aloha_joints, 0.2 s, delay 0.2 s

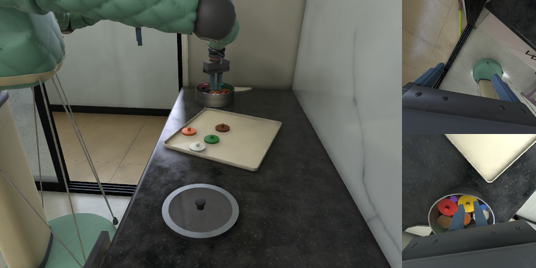R joints 81 15 -103 88 -99 75 -31, 759 112 88, 0 0 -100, -96 -29 0, 21. L joints -10 65 12 139 73 -109 42, 456 452 242, 0 0 -100, 0 -100 0, 110. Torso joints 800. Base. Camera 393 -1066 515, 22 85 -47, 97 -24 0
[-0.179, 1.136, 0.207, 2.428, 1.282, -1.894, 0.724, 1.00, 1.412, 0.264, -1.792, 1.544, -1.732, 1.301, -0.547, 0.20, 0.800, 0.000, 0.000, 0.000]

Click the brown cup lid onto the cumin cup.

[-0.179, 1.135, 0.206, 2.427, 1.281, -1.893, 0.724, 1.00, 1.430, 0.439, -1.803, 1.699, -1.748, 1.297, -0.558, 0.24, 0.800, 0.000, 0.000, 0.000]
